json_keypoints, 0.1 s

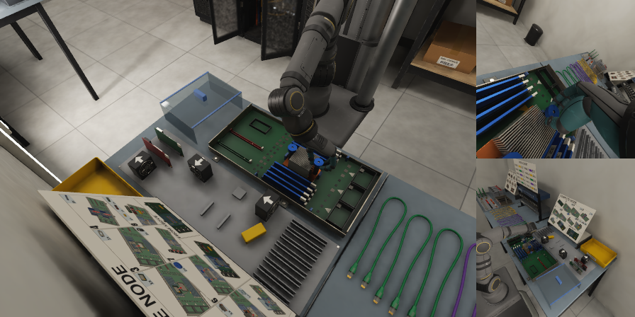R 387 192 73, 0 0 -100, -19 98 0, 15, tips 10 25 104, 18 54 104, 3 53 104. Base. Camera 822 309 684, -42 -40 -81, -63 77 -5
{"arm": {"points": [386.8, 192.3, 193.3, 390.0, 175.0, 73.3, 383.2, 209.6, 73.3], "thumb": [9.9, 25.2, 103.7], "index": [18.1, 53.6, 104.4], "middle": [3.2, 52.7, 103.5]}, "base": [0.0, 0.0, 0.000]}

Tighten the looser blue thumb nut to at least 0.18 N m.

{"arm": {"points": [386.3, 193.3, 193.0, 383.6, 183.7, 73.0, 388.8, 203.0, 73.0], "thumb": [19.2, 64.2, 80.7], "index": [16.7, 27.6, 91.9], "middle": [3.8, 42.2, 99.0]}, "base": [-0.1, 0.0, 0.000]}
